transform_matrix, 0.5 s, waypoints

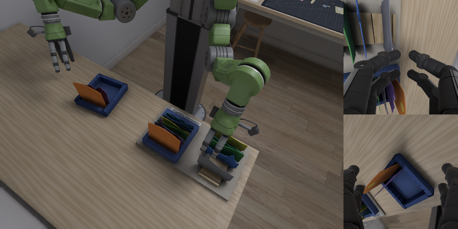R 487 -256 979, 31 35 -89, -56 -68 -46, 126, tips 19 -74 147, 18 74 147, -18 74 147, -18 -74 147. L 487 401 985, 39 0 -92, 92 1 39, 12, tips 18 20 146, 18 -8 147, -18 -8 146, -18 20 147. Base. Camera 811 417 1574, -50 -26 -82, -54 84 6
right matrix: 0.766 -0.563 0.310 0.487 -0.643 -0.683 0.347 -0.256 0.016 -0.465 -0.885 0.979; gripper: 0.126; thumb: 0.019 -0.074 0.147; index: 0.018 0.074 0.147; middle: -0.018 0.074 0.147; ring: -0.018 -0.074 0.147
left matrix: -0.008 0.921 0.390 0.487 1.000 0.006 0.005 0.401 0.002 0.390 -0.921 0.985; gripper: 0.012; thumb: 0.018 0.020 0.146; index: 0.018 -0.008 0.147; middle: -0.018 -0.008 0.146; ring: -0.018 0.020 0.147
base: 0.000 0.000 0.000

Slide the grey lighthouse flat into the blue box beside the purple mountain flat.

right matrix: 0.766 -0.564 0.310 0.487 -0.643 -0.683 0.346 -0.257 0.017 -0.464 -0.886 0.979
left matrix: -0.011 0.922 0.387 0.483 1.000 0.007 0.011 0.407 0.007 0.387 -0.922 0.975; gripper: 0.011
